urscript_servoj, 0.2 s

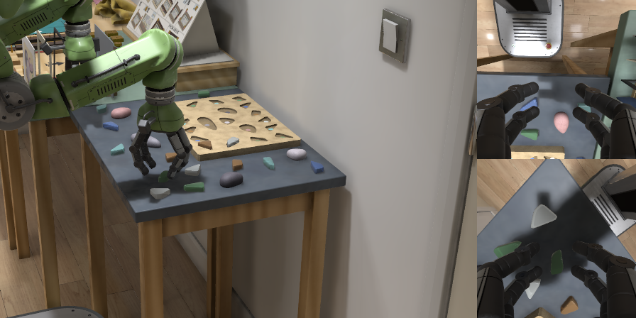R joints 0 -59 64 102 127 138 -12, 290 -197 37, 0 0 -100, -76 65 0, 41, tips 18 -28 147, 18 29 147, -18 28 147, -18 -28 146. L joints -5 -65 50 129 62 -151 -23, 216 186 80, 1 0 -100, 0 100 0, 47, tips 18 32 147, 18 -31 147, -18 -31 147, -18 31 147. Torso joints 694. Base. Camera -178 -1640 757, 37 83 -42, 92 -40 2
servoj([-0.0070, -1.0236, 1.1226, 1.7859, 2.2161, 2.4166, -0.2019]) # right
rq_move(172) # right
set_thumb([0.018, -0.028, 0.147]) # right
set_index([0.018, 0.029, 0.147]) # right
set_middle([-0.018, 0.028, 0.147]) # right
set_ring([-0.018, -0.028, 0.146]) # right
servoj([-0.0885, -1.1348, 0.8798, 2.2544, 1.0842, -2.6273, -0.3985]) # left
rq_move(160) # left
set_thumb([0.018, 0.032, 0.147]) # left
set_index([0.018, -0.031, 0.147]) # left
set_middle([-0.018, -0.031, 0.147]) # left
set_ring([-0.018, 0.031, 0.147]) # left
set_torso([0.694])
set_base([0.000, 0.000, 0.0000])

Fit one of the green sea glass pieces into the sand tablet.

servoj([-0.0117, -0.9935, 1.0750, 1.7818, 2.2454, 2.3760, -0.1769]) # right
rq_move(200) # right
set_thumb([0.018, -0.020, 0.147]) # right
set_index([0.018, 0.020, 0.147]) # right
set_middle([-0.018, 0.019, 0.147]) # right
set_ring([-0.018, -0.020, 0.146]) # right
set_index([0.018, -0.032, 0.147]) # left
set_middle([-0.018, -0.032, 0.147]) # left
set_ring([-0.018, 0.032, 0.147]) # left
